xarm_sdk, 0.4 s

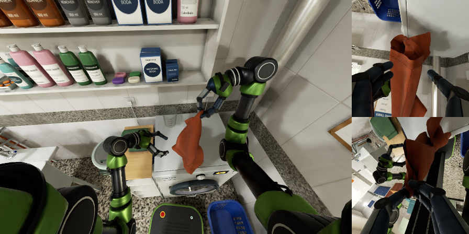R 432 -64 1351, -42 49 -76, -23 -87 -43, 0, tips 0 -3 146, 12 4 147, -12 7 148. L 404 89 1121, 7 -83 -55, 99 12 -6, 70, tips 0 44 146, 12 -43 147, -12 -43 147. Base. Head 5 48. Camera 112 7 1674, 66 6 -75, 9 -100 0
right.set_servo_cartesian([432.5, -63.8, 1350.7, -150.5, 28.6, 0.7])
right.set_gripper_position(0)
right.move_thumb(0.0, -3.5, 146.0)
right.move_index(11.5, 3.9, 146.5)
right.move_middle(-11.5, 7.2, 147.7)
left.set_servo_cartesian([403.6, 88.8, 1121.2, -173.7, 56.2, 102.2])
left.set_gripper_position(471)
left.move_thumb(0.0, 43.8, 145.5)
left.move_index(11.5, -43.2, 146.6)
left.move_middle(-11.5, -43.0, 146.8)
base.move(0.0, 0.0, 0.0)
head.move(4.9, 48.1)

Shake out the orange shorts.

right.set_servo_cartesian([433.0, -63.9, 1351.1, -150.3, 28.7, 0.9])
right.move_thumb(0.0, 29.7, 122.3)
right.move_index(11.5, -21.2, 131.7)
right.move_middle(-11.5, -21.6, 130.8)
left.set_servo_cartesian([406.2, 48.9, 1108.1, -175.0, 53.8, 101.8])
left.move_thumb(0.0, 44.0, 145.2)
left.move_index(11.5, -43.8, 146.4)
left.move_middle(-11.5, -43.3, 146.6)
base.move(0.0, -0.1, 0.0)
